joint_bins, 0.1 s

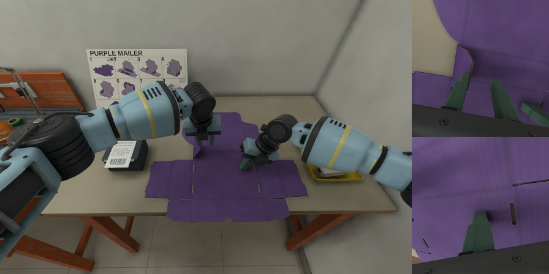R joints 88 36 -83 85 88 -64 44, 530 -135 16, 0 38 -92, 0 -92 -38, 0. L joints 100 8 -87 68 71 -78 60, 593 2 82, 18 -8 -98, -1 -100 8, 34. Torso joints 443. Base. Head 0 47. Camera 170 0 556, 68 0 -73, 0 -100 0

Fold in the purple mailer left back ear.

128 128 128 128 128 128 128 0 127 123 125 123 127 132 129 81 128 128 128 128 128 128
